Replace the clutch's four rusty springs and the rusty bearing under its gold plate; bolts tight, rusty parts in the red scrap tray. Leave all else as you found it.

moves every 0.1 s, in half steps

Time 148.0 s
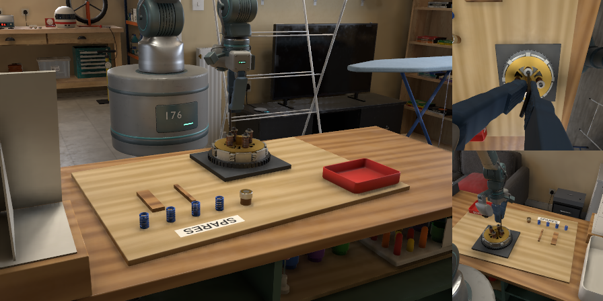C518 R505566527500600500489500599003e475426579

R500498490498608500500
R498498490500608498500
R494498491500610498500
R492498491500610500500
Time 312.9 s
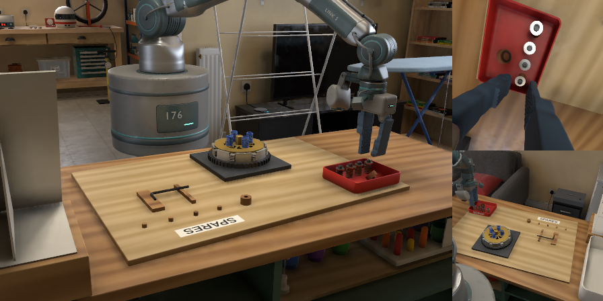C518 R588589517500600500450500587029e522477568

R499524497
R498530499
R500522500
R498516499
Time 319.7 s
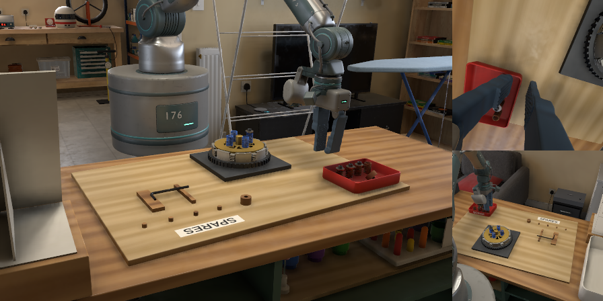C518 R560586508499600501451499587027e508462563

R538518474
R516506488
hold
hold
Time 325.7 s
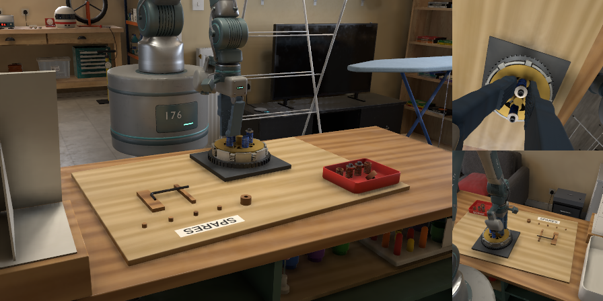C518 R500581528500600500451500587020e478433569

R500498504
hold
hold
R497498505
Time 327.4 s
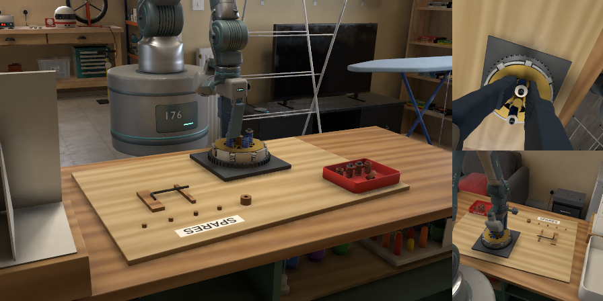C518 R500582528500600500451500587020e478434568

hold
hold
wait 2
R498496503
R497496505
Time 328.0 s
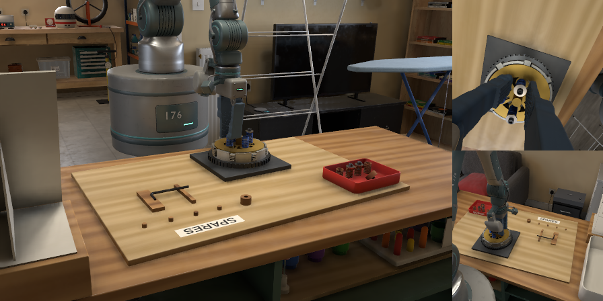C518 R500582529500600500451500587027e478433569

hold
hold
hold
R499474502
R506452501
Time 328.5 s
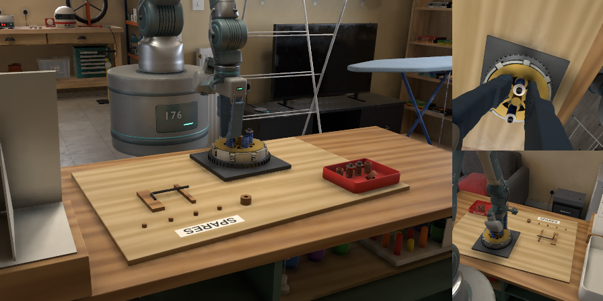C518 R499581529500600500451500587027e477432570

R537452496
R576470488
R608484478
R621492476
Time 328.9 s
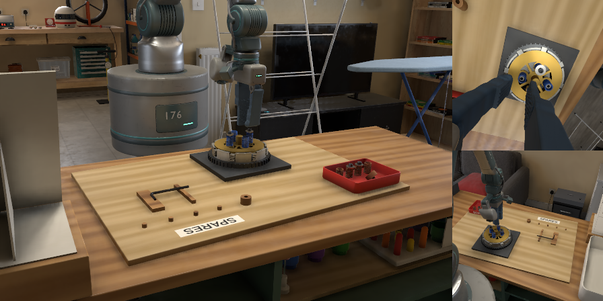C518 R514573526500600500451500587027e482432573

R623502477
R623512477
R623524477
R620532478
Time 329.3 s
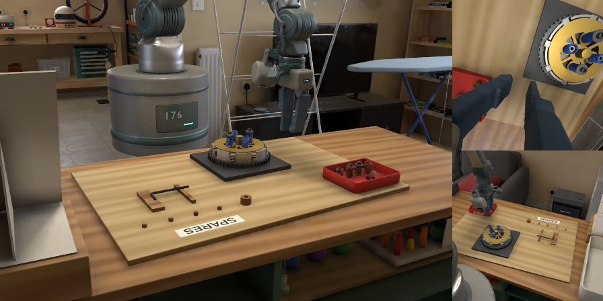C518 R541576521499600500451499587027e497443571

R618536477
R619536475497498496500
R617534476
R611532478
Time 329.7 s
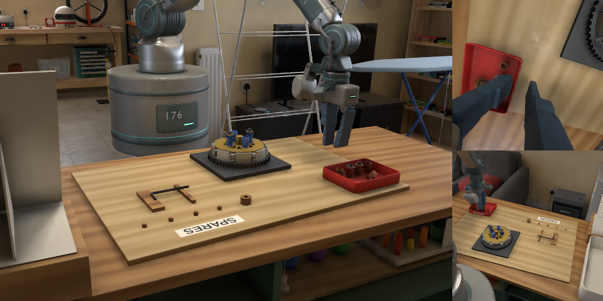C518 R568584516499600500451500587027e512461567

R584526481
R553518489
R522506494
hold
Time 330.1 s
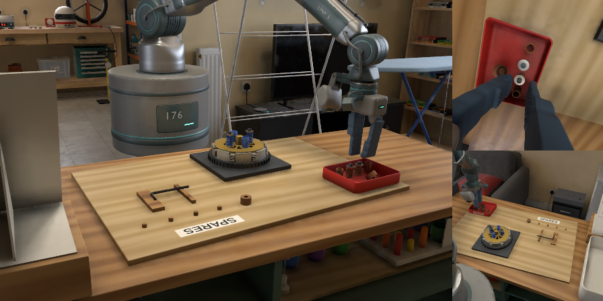C518 R581589513500600500451500587027e519474566

R498496499
hold
R498500499
R499512497
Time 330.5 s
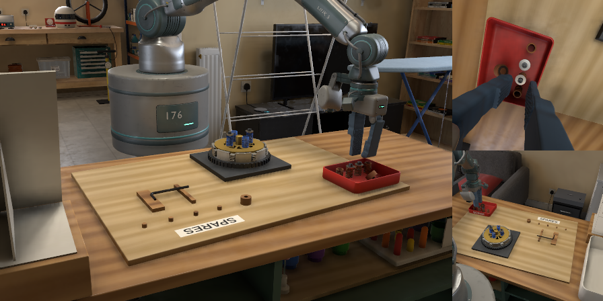C518 R581589513500600500451501587027e519474566

R498522496
R497528498
R497522498
R499516497
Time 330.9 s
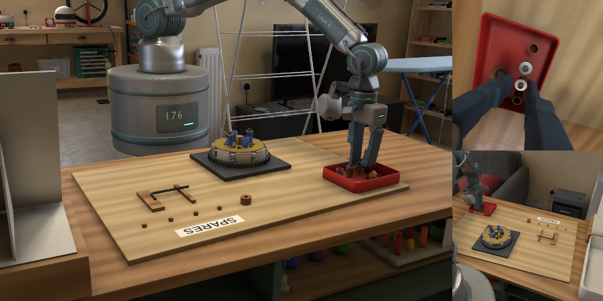C518 R581594512500600500451500587027e519478565

R499510497
R498504499
hold
R497498501500500500490
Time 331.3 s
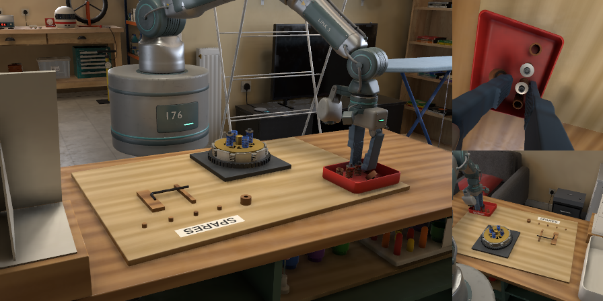C518 R582596511500600500451500587027e520480564

hold
hold
R497496501
hold
hold
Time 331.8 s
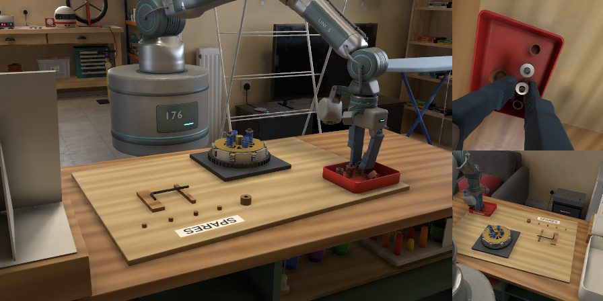C518 R582596511500600500451500587020e520480564

hold
hold
R496496500
hold
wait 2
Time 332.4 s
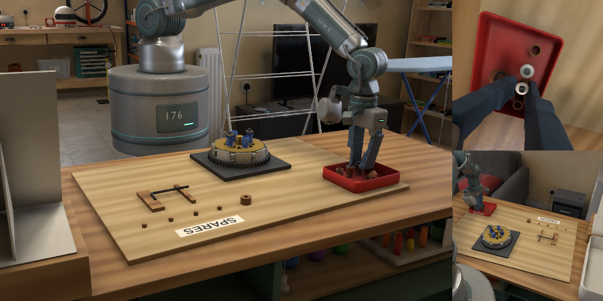C518 R581596511500600500451500587020e520480564

R496472502
R489448503500504500500
R458444508500526500500
R421456515500552500500
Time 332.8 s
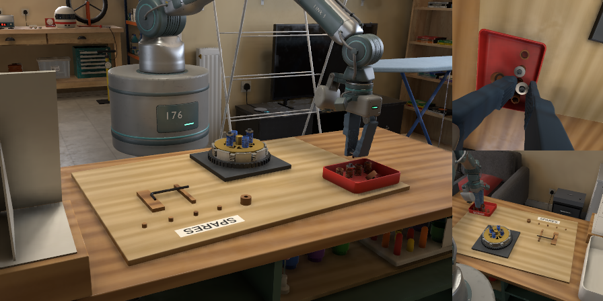C518 R576588512500600499463501593020e517472566

R394460519501570498500
R381462522501578498500
R376464523502582500500
R375464523502584502500
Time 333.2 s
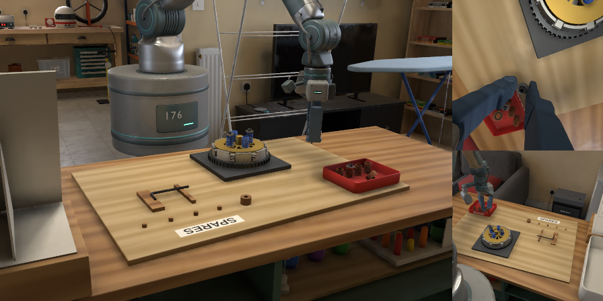C518 R550580517501600499521500598020e504451568

R376464523502582502500
R375466523502580499500
R378476523500580500500
R385488522501578502500
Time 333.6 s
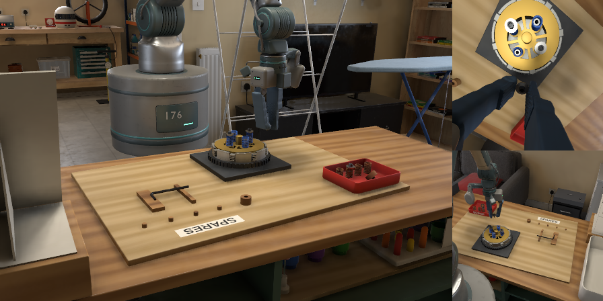C518 R524574522501600499573500568020e489437571

R414496517501558501500
R446498510502536501500
R475498505501516503500
R492500502501504503500
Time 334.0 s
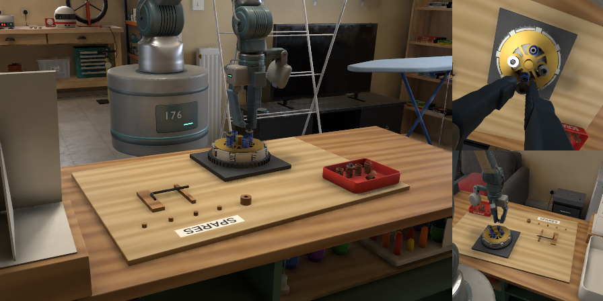C518 R514574524500600500588500548020e482433572

hold
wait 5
R499498502
hold
hold
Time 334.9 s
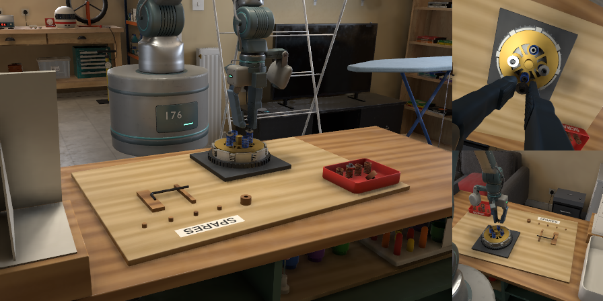C518 R514575524500600500587500549020e483433572

R500518504
R500536504
R501536503
R501522503
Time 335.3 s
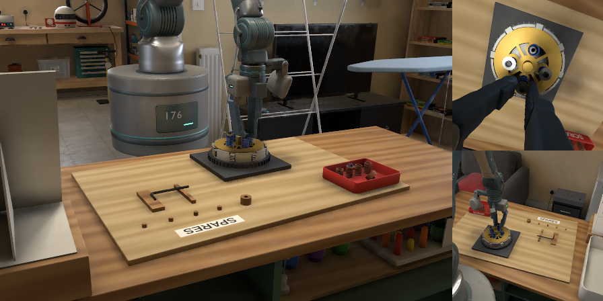C518 R515581524499600500587501549020e485437569

hold
hold
R499498502
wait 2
R499500502
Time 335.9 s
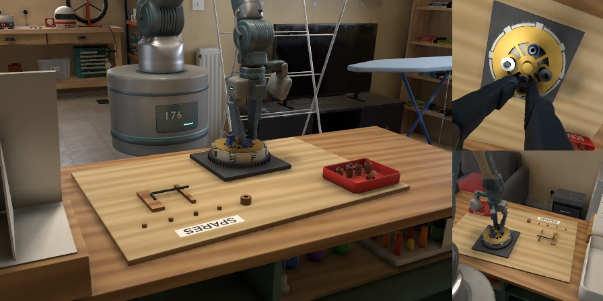C518 R515582524500600500587501549020e485437568

R499504502
hold
R499500502
hold
hold
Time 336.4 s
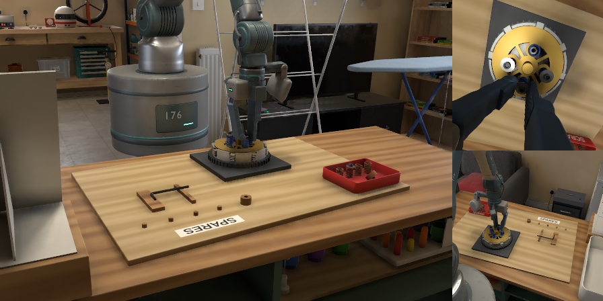C518 R514583524500600500587500549020e486438568

R499498502500500500507
hold
hold
hold
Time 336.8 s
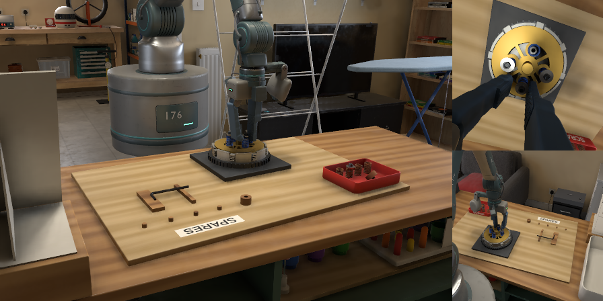C518 R514583524500600500587500549027e486438568

R501496503
R503496504
R503496504
hold
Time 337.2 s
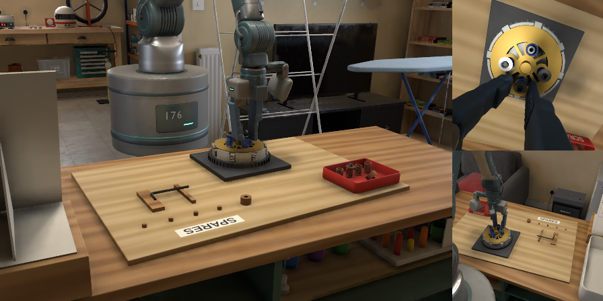C518 R515583525500600500587500549027e486438568

hold
hold
R497474501
R503454499500498500500
R526452494498480499500
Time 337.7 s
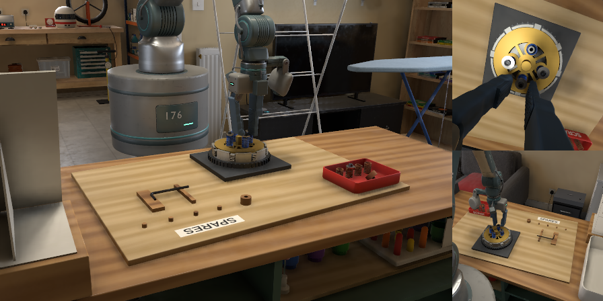C518 R515578524500600500587500549027e484435570

R554466487500458500500
R581486478500436500500
R601506472500420500500
R608522471500414500500
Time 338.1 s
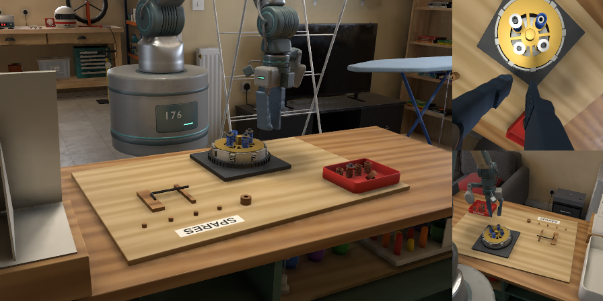C518 R532575520500600500557500582027e491439570

R611532470500414500500
R612536470500414500500
R610536471499412498500
R606534472500416498500
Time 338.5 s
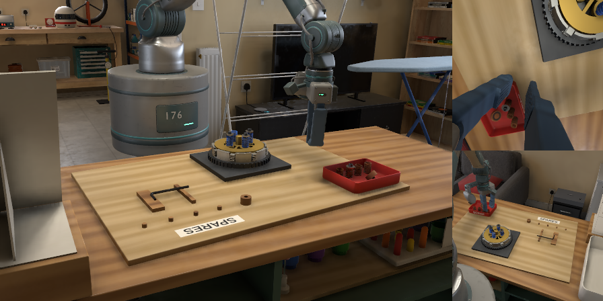C518 R556583513499600501494499600027e506456565

R596530474498424498500
R570522481498444498500
R540512489499466497500
R515502496499484497500
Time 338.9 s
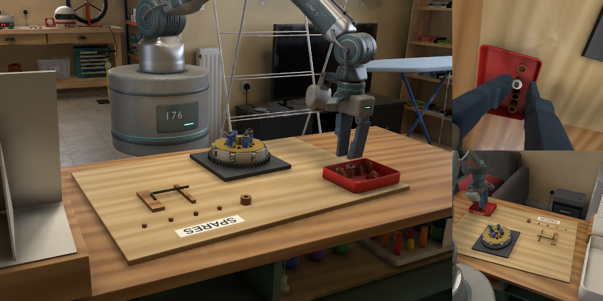C518 R572588509499600501452499588027e514470563

R503498499
hold
hold
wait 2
R496496500
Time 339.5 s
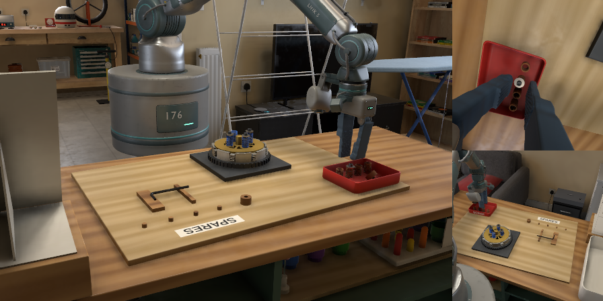C518 R573588508500600500451500587027e514471563

hold
hold
hold
R498512496
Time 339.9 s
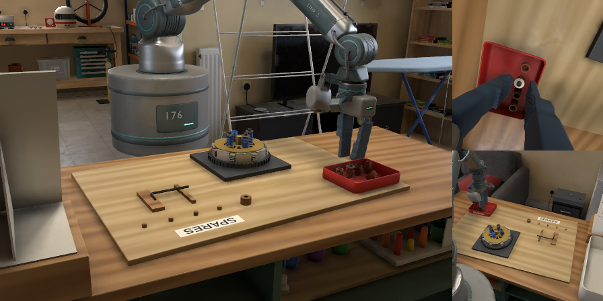C518 R573588508500600500451500587027e514471563

R498526495
R498530496
R498524499
R498516499
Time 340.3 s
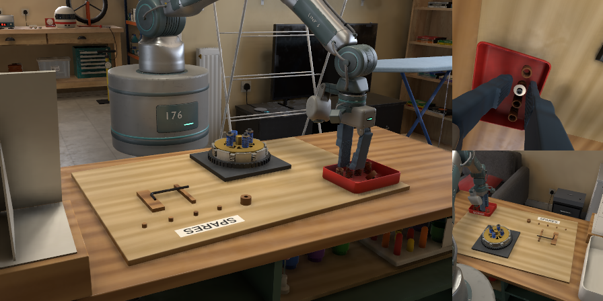C518 R573595507500600500451500587027e515476562

R500512500
R500504500
hold
hold
R497496501500500500490
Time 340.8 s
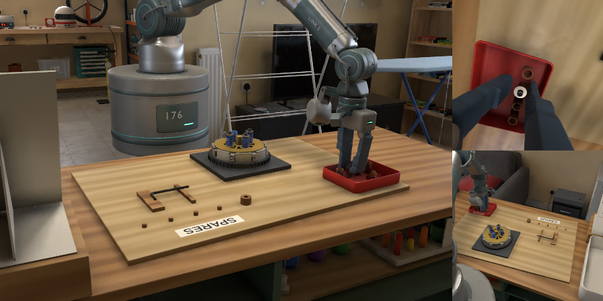C518 R573596507500600500451500587027e516477561

hold
hold
hold
hold
